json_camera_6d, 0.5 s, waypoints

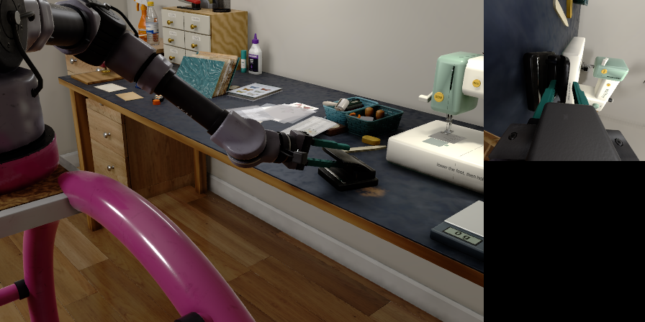R 231 -12 1192, 92 11 39, 23 -93 -29, 32. Camera 510, 0 -92 -38
{"arm": {"position": [0.231, -0.012, 1.192], "rotation": [-0.329, -0.356, 0.874, 0.232, -0.928, -0.291], "gripper": 0.032}}

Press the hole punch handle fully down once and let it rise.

{"arm": {"position": [0.188, -0.021, 1.172], "rotation": [-0.329, -0.355, 0.875, 0.272, -0.923, -0.273], "gripper": 0.032}}
